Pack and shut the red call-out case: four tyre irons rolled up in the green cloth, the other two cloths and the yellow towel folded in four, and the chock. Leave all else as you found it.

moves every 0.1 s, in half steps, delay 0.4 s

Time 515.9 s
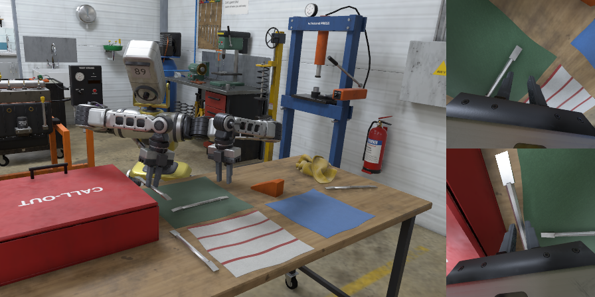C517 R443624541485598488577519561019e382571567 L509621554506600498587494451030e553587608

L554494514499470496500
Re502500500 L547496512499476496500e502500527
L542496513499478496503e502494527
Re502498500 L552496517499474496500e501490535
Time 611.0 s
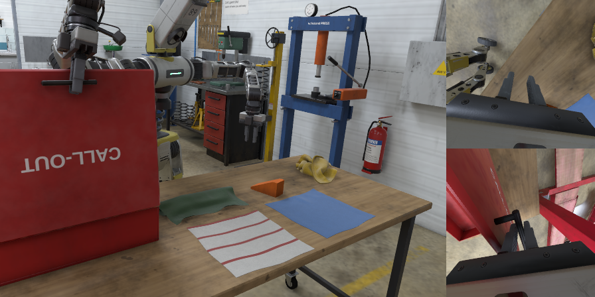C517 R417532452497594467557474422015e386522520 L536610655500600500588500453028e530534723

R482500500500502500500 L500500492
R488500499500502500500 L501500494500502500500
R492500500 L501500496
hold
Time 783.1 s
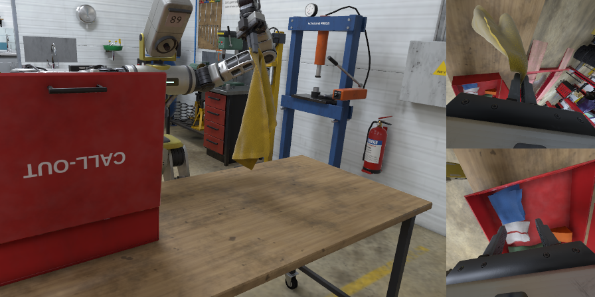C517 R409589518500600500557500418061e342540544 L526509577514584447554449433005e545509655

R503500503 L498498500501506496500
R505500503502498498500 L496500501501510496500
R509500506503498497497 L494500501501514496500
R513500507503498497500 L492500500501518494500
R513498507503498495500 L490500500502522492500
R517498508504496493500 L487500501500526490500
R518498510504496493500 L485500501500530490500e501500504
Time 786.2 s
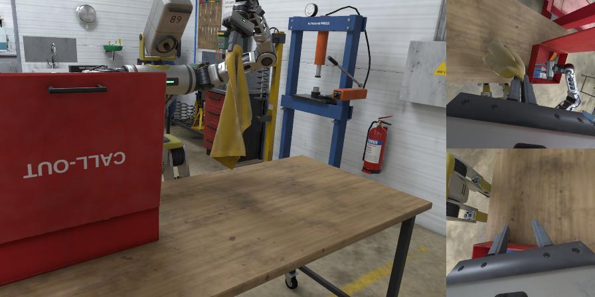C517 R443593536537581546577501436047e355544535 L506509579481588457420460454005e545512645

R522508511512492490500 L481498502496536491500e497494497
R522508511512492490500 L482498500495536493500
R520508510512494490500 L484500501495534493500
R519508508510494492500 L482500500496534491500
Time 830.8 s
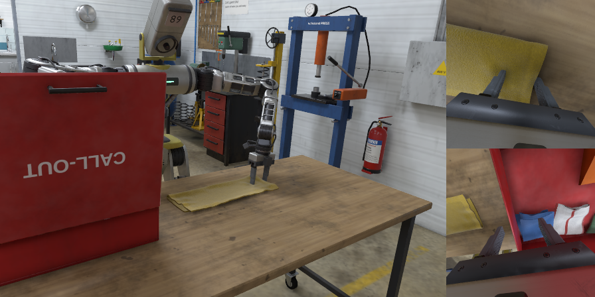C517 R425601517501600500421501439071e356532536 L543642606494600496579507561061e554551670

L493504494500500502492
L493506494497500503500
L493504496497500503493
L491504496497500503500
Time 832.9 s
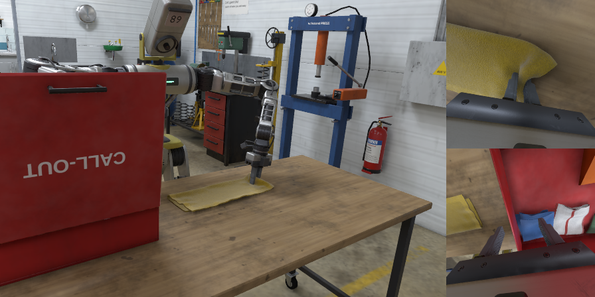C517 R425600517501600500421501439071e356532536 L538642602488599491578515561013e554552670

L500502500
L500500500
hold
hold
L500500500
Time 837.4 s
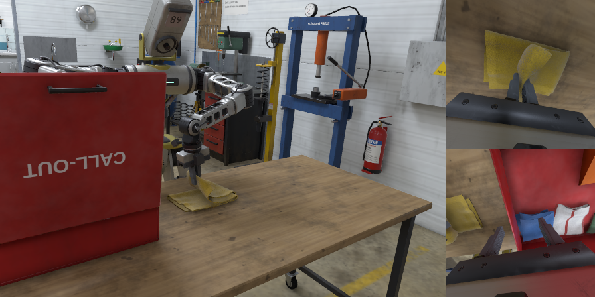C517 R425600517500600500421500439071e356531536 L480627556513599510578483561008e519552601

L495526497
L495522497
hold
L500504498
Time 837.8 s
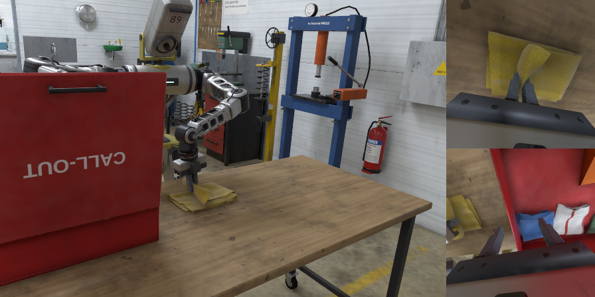C517 R425600517501600500421500439071e356531536 L478633554514599510578483561008e516555600

hold
L500500500502500498500
hold
hold
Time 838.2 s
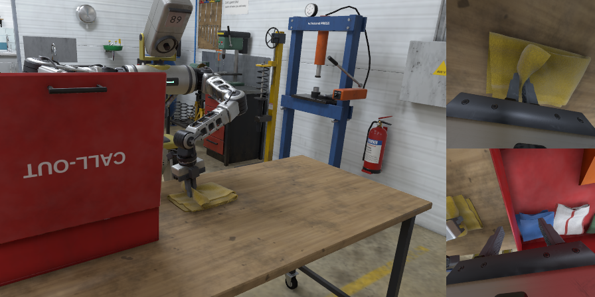C517 R425601517501600500421501439071e356531536 L477637554513599510578483561008e514557600

hold
L498504500494500507510
L497506497491500512520
L493504494489500514500
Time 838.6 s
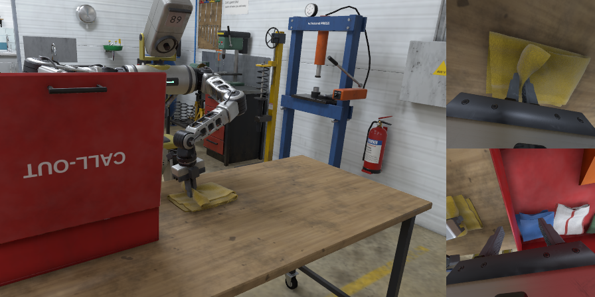C517 R425601517501600500421501439071e356531536 L477637554514598511578482560008e513557599

L488502491489500514522
L481500486491500512500
L477498481494500509500
L476498480
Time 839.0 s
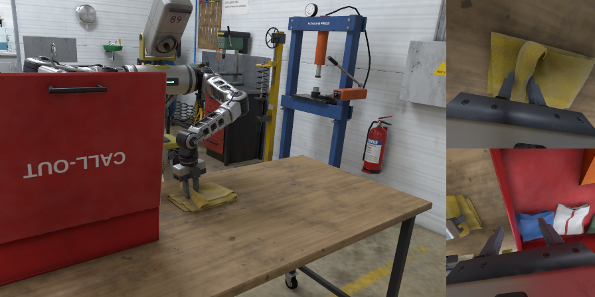C517 R425601517501600500421501439071e356531536 L477638553508599506579490561028e516558601

L477500483498500502500
L479500483
L479500483
L477500483
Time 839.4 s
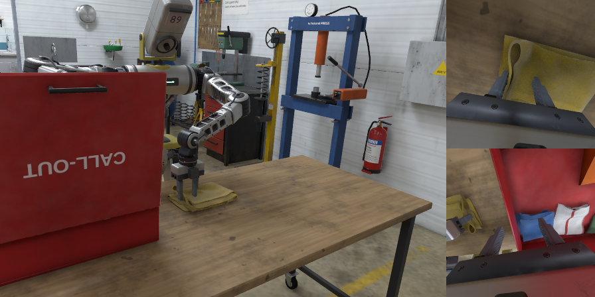C517 R425601517501600500421501439071e356531536 L472638550500600501579499561050e516559601

L477500483
L479500483
L483498486500500500503
L490490492
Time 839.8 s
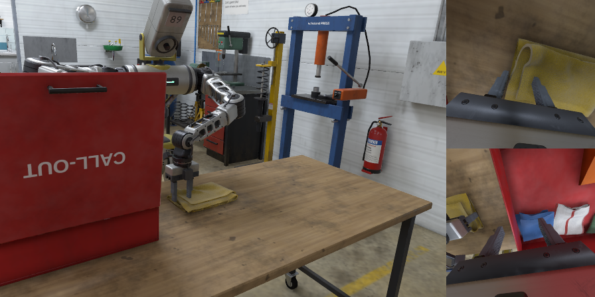C517 R425601517501600500421501439071e356531536 L467638546500600500579500561050e511561599

L495484497e495484493
L498488500e501486496
hold
hold
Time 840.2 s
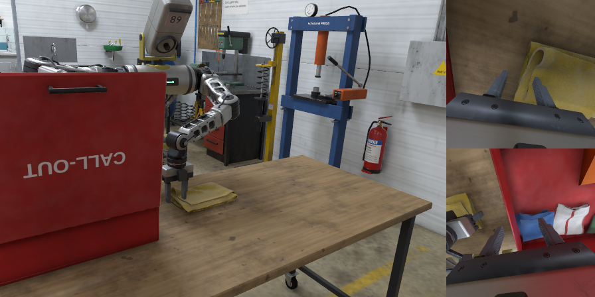C517 R425601517501600500421501439071e356531536 L464637543500600500579500561053e507561597

hold
R505500503 L503488503
R512502509 L509476508
R523504515 L515460515
R530504521 L523448525500500500503
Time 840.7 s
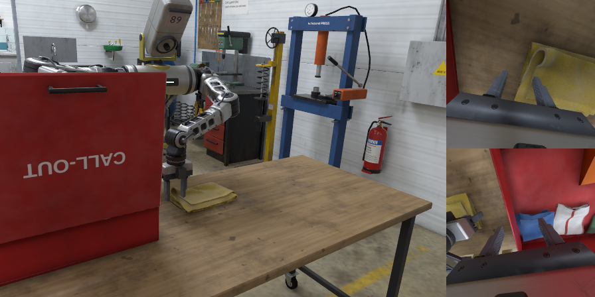C517 R425601517501600500421501439071e356531536 L463635543500600500579500561053e506559597

R535504526500500498500 L534444540500504500500
R539504527 L546450553500506500500
R539504527502500498500 L555462561502508500500e570470544
R539506527502500498500 L558474565502508500500e571470552
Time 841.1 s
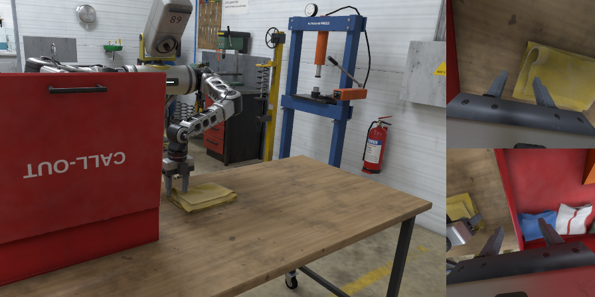C517 R428601519501600500421501439071e358531535 L465630545500600500579500561053e510556598

R539510527 L559478568500508500500
R539512529500500498500 L559478568500508500500
R539514527503500497500 L560478566502510498500
R539518527503500497500 L560478566502510498503
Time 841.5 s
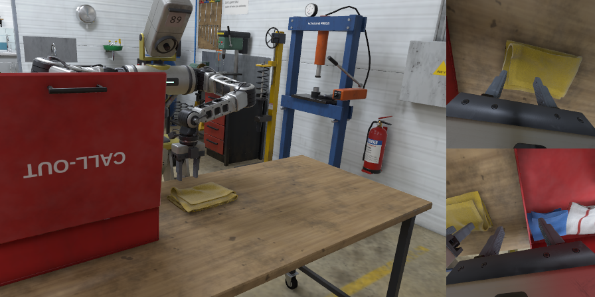C517 R437602525502600501421502439071e367530532 L476619557500600500582500558056e528547608

R541524527503500497500 L559478568502508500500
R541528527503500495500 L561478568502508500500e545480579
R541530527503500495500 L559478568500508500500e539476584
R537532526503500495500 L558478565500508500500
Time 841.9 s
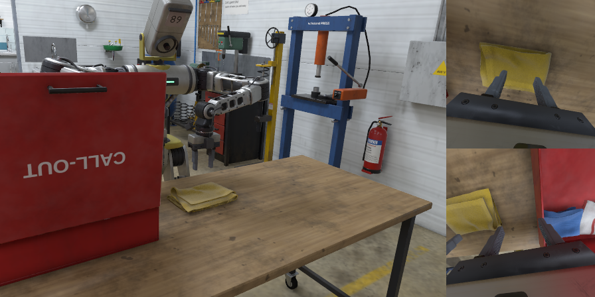C517 R445605531503600502421504439071e375531530 L489614572500600500586500552057e541544623

R537534526503500495500 L559480568502508500500
R538534524503500495500e539514498 L559482568502508498500
R538536524503500497500 L559482568500510498500
R534538524503500497500 L559482568500510500500
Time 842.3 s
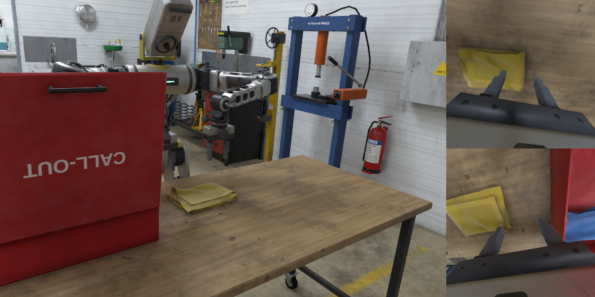C517 R453610536506600504421507439071e381533529 L500610585500600499588500547059e549540636

R528536520503500497500 L559484568502508500500
R523534515503500497500 L559484568502508500500
R518530512 L559486570500510498500
R514528509500500498500 L559486570500510498500
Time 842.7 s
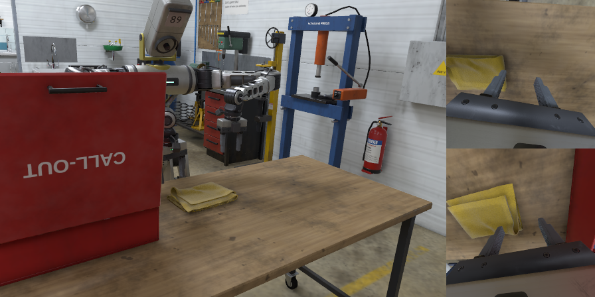C517 R462619543509599507422512439071e392539528 L515605601500600500592500540059e554539664

R511528506 L559486570502510500500
R509530506 L559486568502508500500
R509530506 L555488561500508498500
R507530506 L546490555500508498500
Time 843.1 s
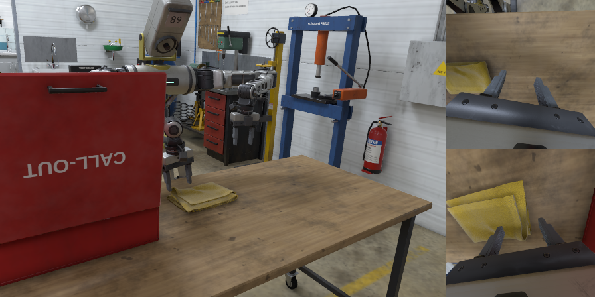C517 R467626546511599509422514439071e397543528 L528602617500600500594500534059e551541687

R505524503 L532492540
R503518503 L521496525500504500500
L512498511
R500502500
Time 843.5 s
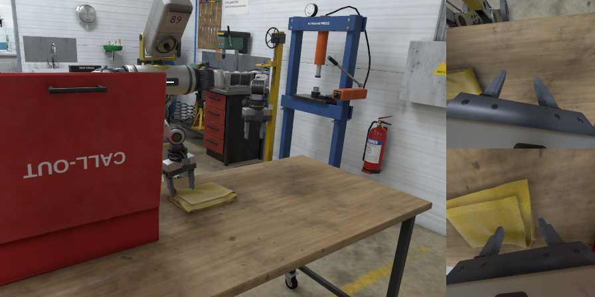C517 R469632547512599509422515439071e399546529 L538599629500600500596500528059e545543701

L500500500
hold
R500502500
R500510500
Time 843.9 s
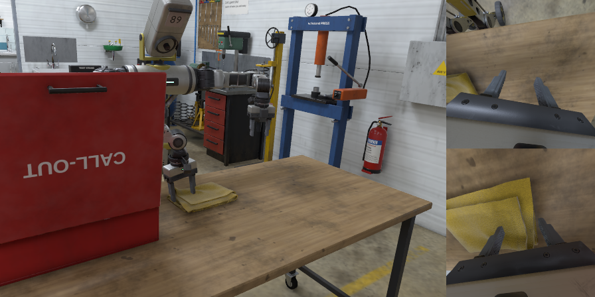C517 R470636548512599509422515439071e401548529 L544598635500600499597500525059e541544708

R500518500500500502500
R500520500
R500518500
R500516500
R500514500
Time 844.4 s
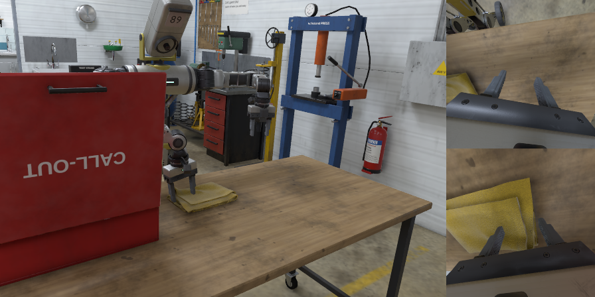C517 R470637548512599509422515439071e401549529 L544598635500600500597500525059e541544708

R500510500
hold
hold
R502506502500500500492
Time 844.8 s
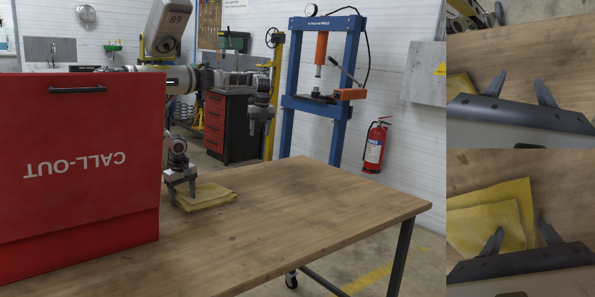C517 R470641548511599509422514439071e402551530 L544598635500600500597500525059e541544708

R505506503500500498484
R507506506503500497500
R505506505502500498493
R507504506502500498500
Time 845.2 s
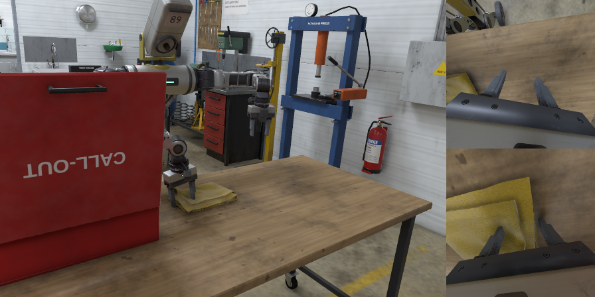C517 R470641548512599509422514439070e402552530 L544598635500600500597500525059e541544708

R505506505503500497493
R505506505505500495500
R505506505505500497493
R507506508502500498500
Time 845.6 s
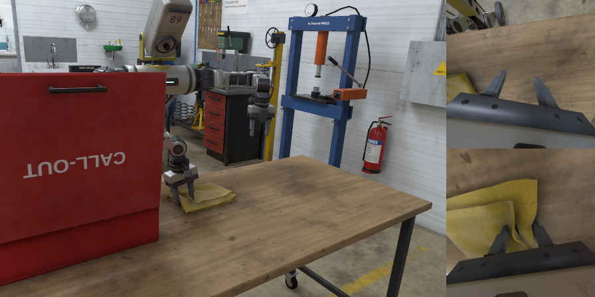C517 R472641549514598510423517439048e402553530 L544598635500600500597500525059e541544708

R505504507500500498497
R503504505
R502506502
hold
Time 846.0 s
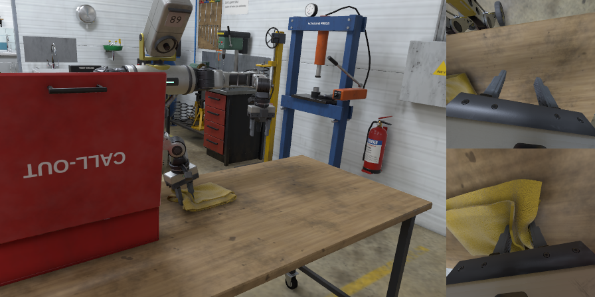C517 R473641550518598513423522440034e401554530 L544598635500600500597500525059e541544708

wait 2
R503506505505500495495e498500500
R505506507510500490490e486508499
R505506505511500488500
R505506505510500490490
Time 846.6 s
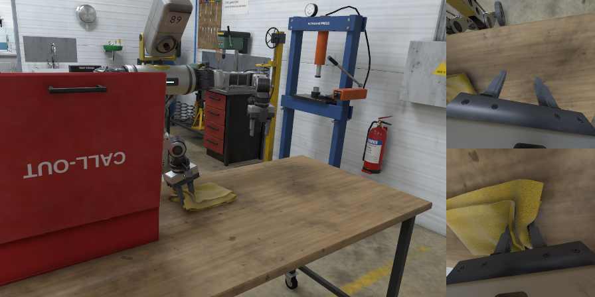C517 R474641550519597514424523440032e401554530 L544598635500600500597500525059e541544708

R505502505505500495490
R502504502502502498492
R502504502500500500492
R500504500500500502493
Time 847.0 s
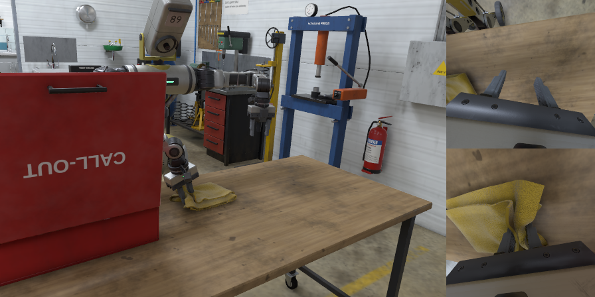C517 R475641551526595520426533441017e397555530 L544598635500600500597500525059e541544708

R498504500500500502493
R498504500500500502494
hold
hold
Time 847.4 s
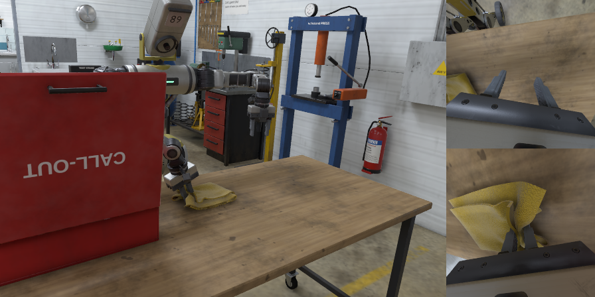C517 R476640552528594521426535442013e397556530 L544598635500600500597500525059e541544708

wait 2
R500494502
R502482502497500503500
R503470503494500507500
R505462503494500507500
R507456504494500507500
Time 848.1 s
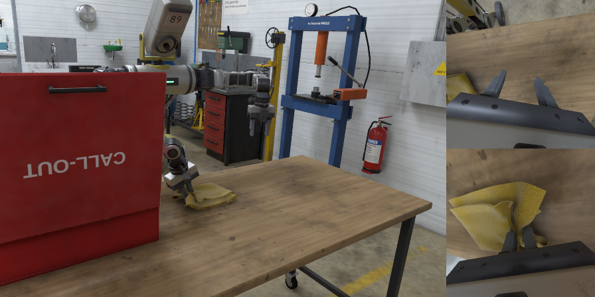C517 R475640552527594521426535442013e397555530 L544598635500600500597500525059e541544708

R507456506494500507500
R507458506494500509500
R505460503494500509500
R503466503494500507500
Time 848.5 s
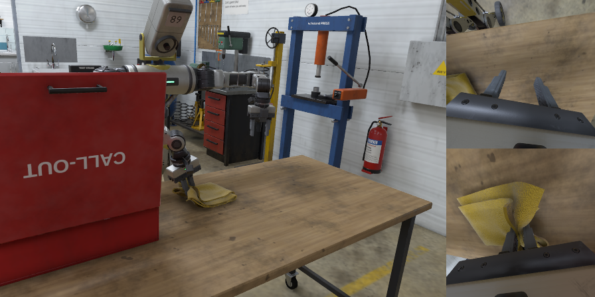C517 R477632553523596517424529441012e400550529 L544598635500600500597500525059e541544708

R503474503497500505500
R502484500
hold
hold
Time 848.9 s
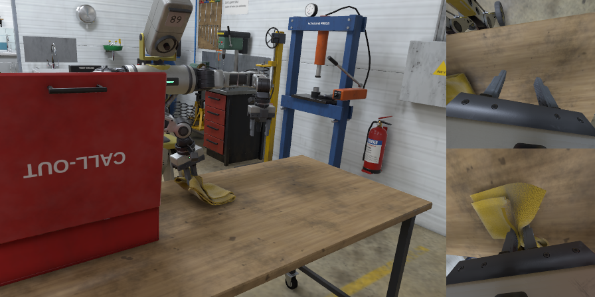C517 R478624553518597514423523440012e402545529 L544598635500600500597500525059e541544708

hold
R500500500498500502500
R500498500
R502490500
R504478501498500502500
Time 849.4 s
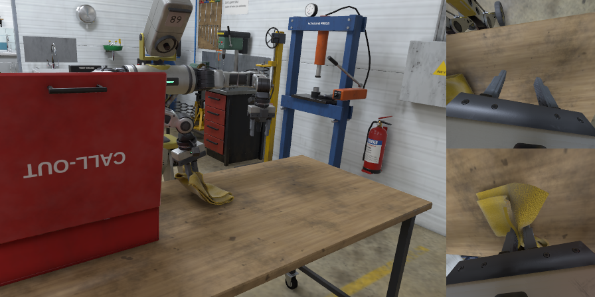C517 R478622554517598513423521440012e403543529 L544598635500600500597500525059e541544708

R504464501495500503500e509472504
R504452499495500505500e509464504 Le498502498
R506442499495502505500e505464503
R508434500493502505500e509458506
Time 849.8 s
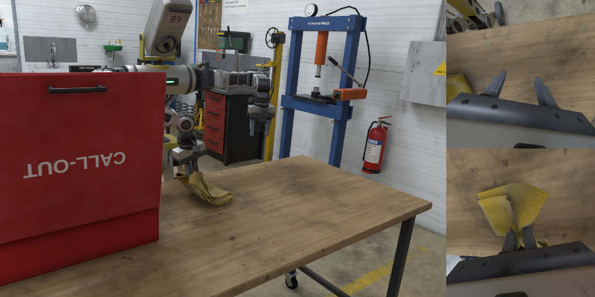C517 R479619554517598512423520440012e404541530 L544598635500600500597500525059e541544708

R506436499493500505500e509460508
R505432497492500507500e505462507
R500432492492502507500e502458509
R495432487493502505500
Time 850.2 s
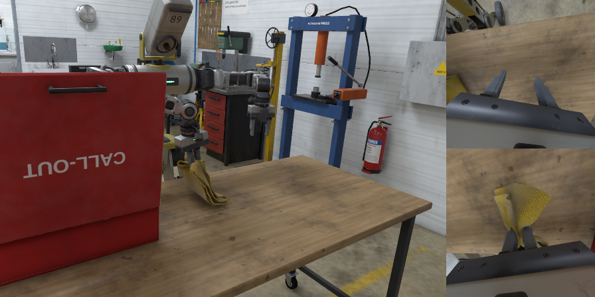C517 R480607554514599508422516440012e405533531 L544598635500600500597500525059e541544708

R488430481491502502500
R481428473489504502500
R476428468487504501500
R473430464487502501500
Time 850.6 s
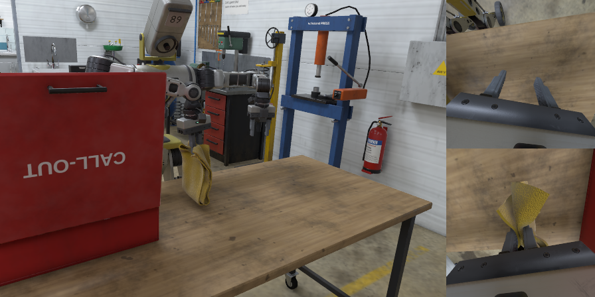C517 R480592552511599503421510440012e405525532 L544598635500600500597500525059e541544708

R471434463489502502500
R466438458489504502500
R461442453487504501500
R455452452489504502500
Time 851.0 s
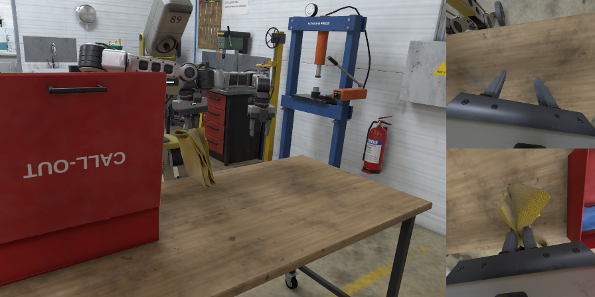C517 R476578547511599495420506441012e401519533 L544598635500600500597500525059e541544708

R451464451
R450476448e447498501
R448486448e447504501
R446492448e447510501
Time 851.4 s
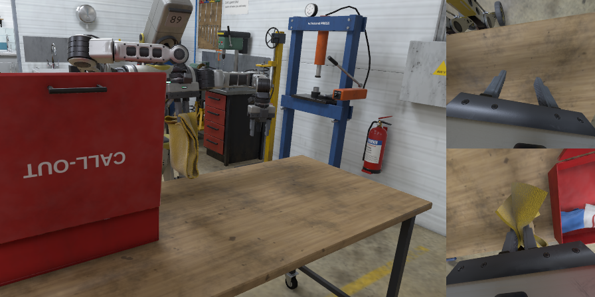C517 R467564536510599487418501442012e389513534 L544598635500600500597500525059e541544708

R444498447498500502500e449516501
R444500447e450516504
R444500447e454516505
R444500447e458514505
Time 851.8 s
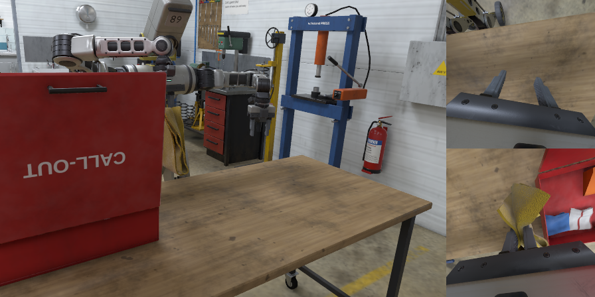C517 R457561526510599486418501443012e381513534 L544598635500600500597500525059e541544708

R444502447
R448510448
R453524451500500502500
R463538462503500505500
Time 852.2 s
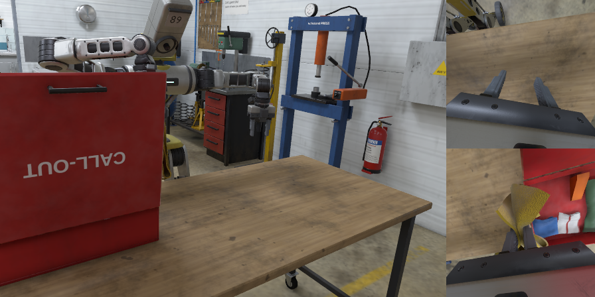C517 R445560515511598486418501442012e370517535 L544598635500600500597500525059e541544708

R477548473505502505500
R489558483505502505500
R496562491505500505500
R499560494505500505500
